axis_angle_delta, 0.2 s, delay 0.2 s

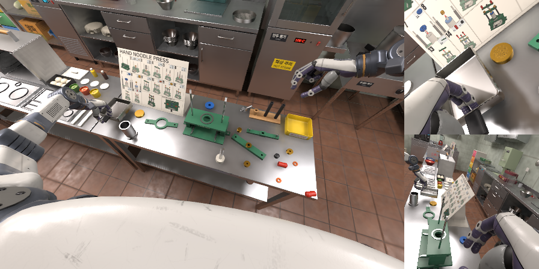R 565 -249 1144, -15 42 -90, 59 76 26, 26, tips 15 26 124, 24 67 125, 7 67 125, -10 40 66, -21 39 60. L 547 604 845, -16 3 -99, -98 14 16, 36, tips 15 -21 124, 24 -71 126, 7 -72 126, -10 -40 58, -21 -40 53. Base. Head 9 58. Camera 119 11 1502, 52 8 -85, 16 -99 0

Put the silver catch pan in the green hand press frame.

right position: -0.1 0.0 0.0; gripper: 2.7; thumb: 0.0 0.0 0.0; index: 0.0 0.0 0.0; middle: 0.0 0.0 0.0; ring: 0.0 0.0 0.0; little: 0.0 0.0 0.0
left position: -1.5 -4.8 9.1; rotation: -0.29 0.95 -0.08 0.2; gripper: 2.1; thumb: 0.2 -2.5 -0.7; index: -0.2 1.4 -0.3; middle: -0.1 1.3 -0.5; ring: -0.1 -0.1 -0.1; little: 0.0 0.0 -0.1
base: 0.0 0.0 0.0
head: -0.1 0.0
